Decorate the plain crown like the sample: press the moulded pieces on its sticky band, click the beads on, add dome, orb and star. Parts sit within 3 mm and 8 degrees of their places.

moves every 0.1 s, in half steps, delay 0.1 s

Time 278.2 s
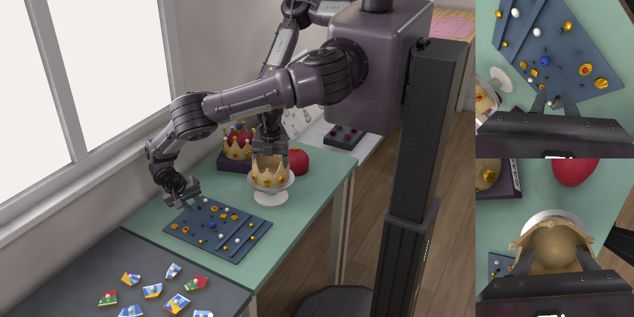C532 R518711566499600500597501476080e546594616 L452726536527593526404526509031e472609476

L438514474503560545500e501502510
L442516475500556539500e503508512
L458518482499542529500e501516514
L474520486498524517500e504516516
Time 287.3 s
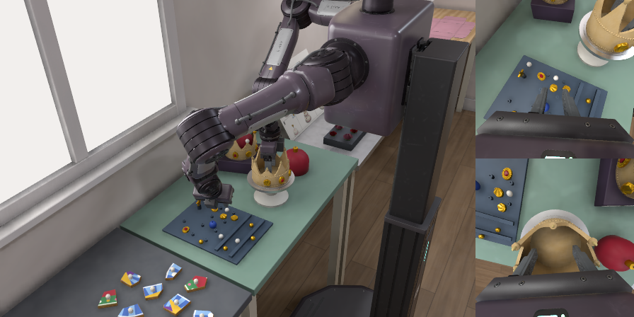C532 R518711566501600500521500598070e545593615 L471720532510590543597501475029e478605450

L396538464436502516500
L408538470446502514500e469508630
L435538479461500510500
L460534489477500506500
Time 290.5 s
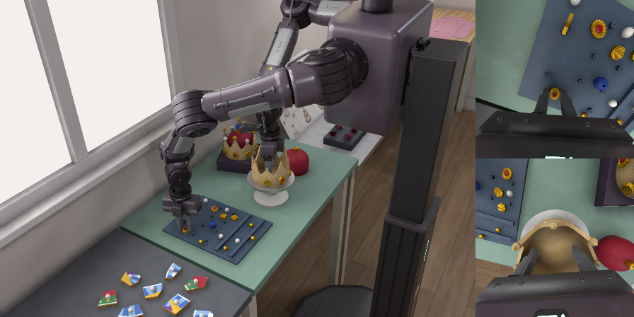C532 R518711566500600500521500598070e545593615 L448736526500600500596500473021e472611481

hold
hold
hold
L501496498
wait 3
L514480507503502495500
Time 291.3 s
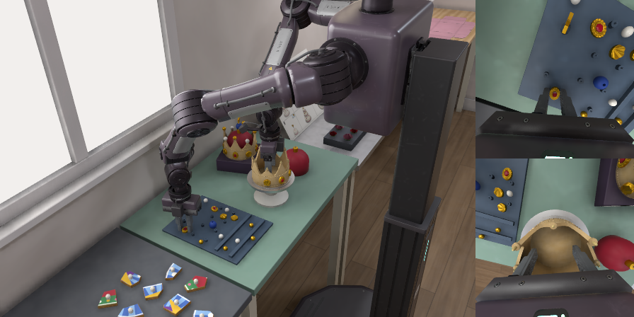C532 R518711566500600500521500598070e545593615 L448736525500600500596500473021e472611481

L526462514509506487500
L548460527518516475500
L569466536528524462500
L579470544538528453500
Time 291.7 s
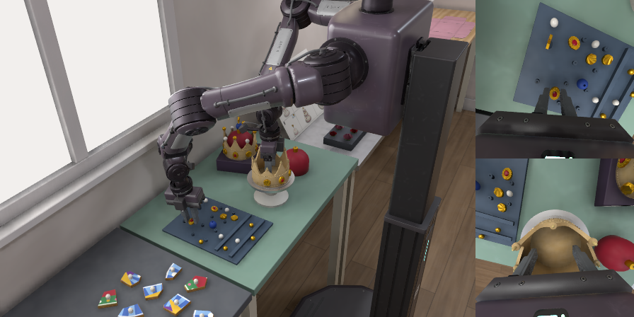C532 R518711566500600500521500598070e545593615 L457728531519597512591487462021e472607476

L582472545545528449500
L579472544551528448500
L577472543554526451500
L577470543556524453500
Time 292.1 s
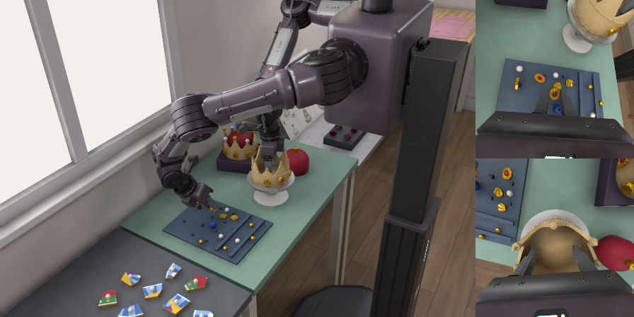C532 R518711566501600500521500598070e545593615 L476722542561569539570475433021e473613475

L576468541559522454500
L574468541561516456500
L574466541560512458500
L573468537555508464500
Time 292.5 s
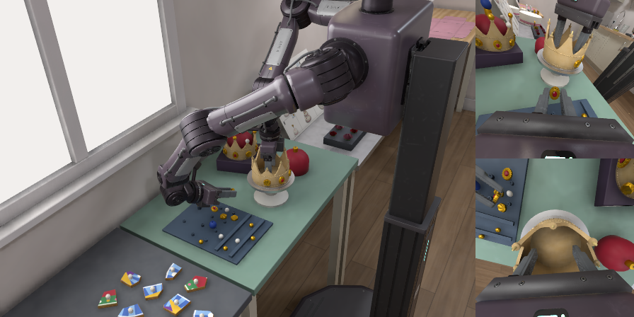C532 R518711566500600500521500598070e545593615 L490716550581529551556487418021e478627481

L568472534548504469500e539570517
L557480529533502477500
L543488522517500487500
L522494513507500496500
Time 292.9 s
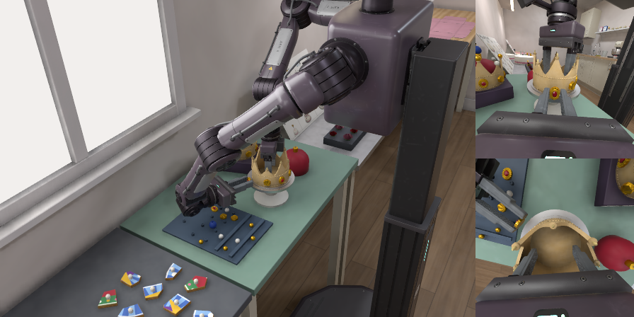C532 R518711566500600500521500598070e545593615 L502712557585501553553500415021e484637483

L507496504502500500500
L502498500
hold
hold
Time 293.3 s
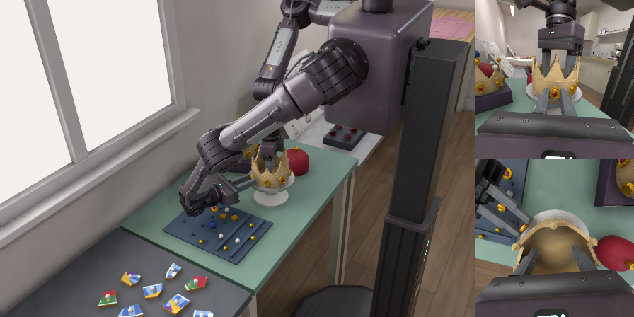C532 R518711566501600500521500598070e545593615 L503712557585500553553500415021e484638483

hold
L503496503
L503496505
L508496506
L512498507
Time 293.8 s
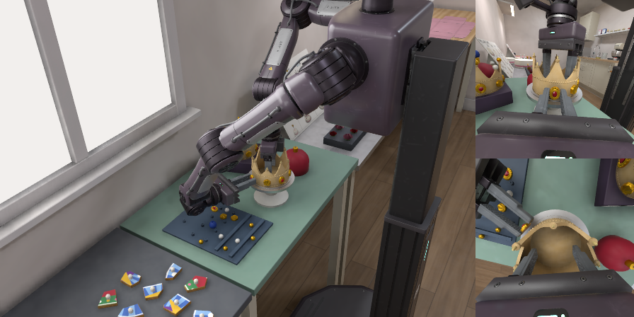C532 R518711566501600500521500598070e545593615 L503711558585500553553500415021e484638483

L512498505
L511498503
L509498502
hold
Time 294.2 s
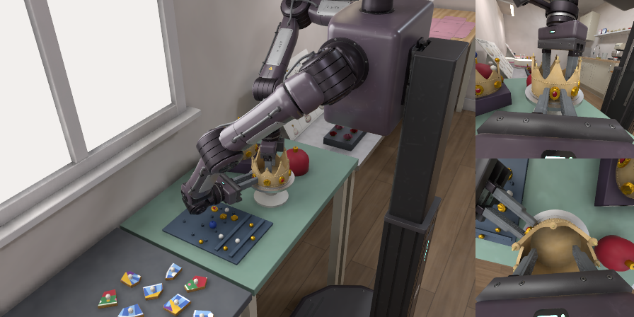C532 R518711566500600500521500598070e545593615 L505711559585500553553500415021e484638483

L506498500
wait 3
L504498501500500500507
hold
hold
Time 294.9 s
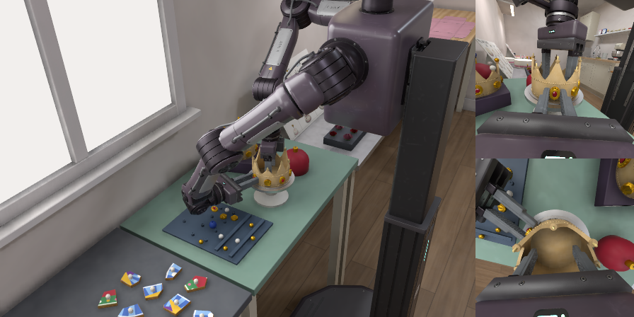C532 R518711566500600500521500598070e545593615 L505711559585500553553500415021e484638483

hold
hold
hold
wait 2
L482500486497500505500
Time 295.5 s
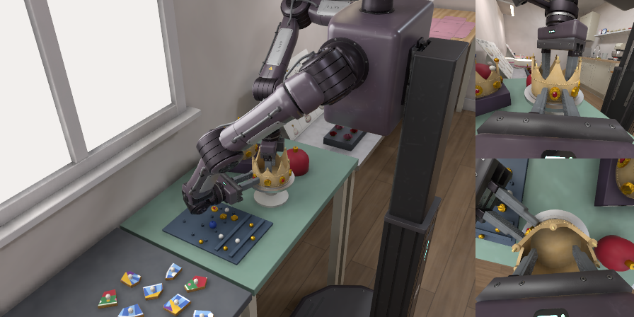C532 R518711566500600500521500598070e545593615 L505711559585500553553500415028e484638483

R502498501500502500500 L462504472490500511503
L456514464476496527500
R502500501500502500511 L461526458462490545500
L465534449453484557500
